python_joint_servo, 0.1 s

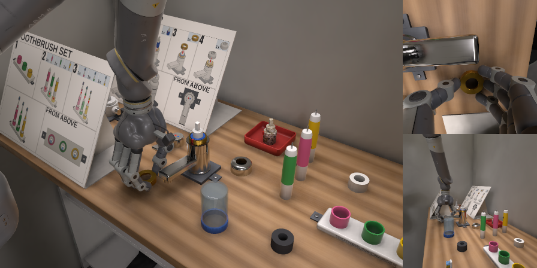R joints 51 53 46 122 -81 44 -122, 490 -82 30, 0 0 -100, -91 41 0, 43, tips 0 -30 175, 30 23 176, 0 36 179, -30 23 176. Torso joints 862. Base. Camera -111 -482 616, 76 33 -56, 38 -93 -2
arm.servo_j([0.895, 0.930, 0.807, 2.129, -1.414, 0.774, -2.132])
arm.gripper.move(0.043)
arm.move_thumb(0.000, -0.030, 0.175)
arm.move_index(0.030, 0.023, 0.176)
arm.move_middle(0.000, 0.036, 0.179)
arm.move_ring(-0.030, 0.023, 0.176)
torso.move(0.862)
base.move(0.000, 0.000, 0.000)

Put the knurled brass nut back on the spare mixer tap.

arm.servo_j([0.927, 0.880, 0.854, 2.142, -1.356, 0.805, -2.188])
arm.gripper.move(0.028)
arm.move_thumb(0.000, -0.020, 0.172)
arm.move_index(0.030, 0.022, 0.176)
arm.move_middle(0.000, 0.019, 0.175)
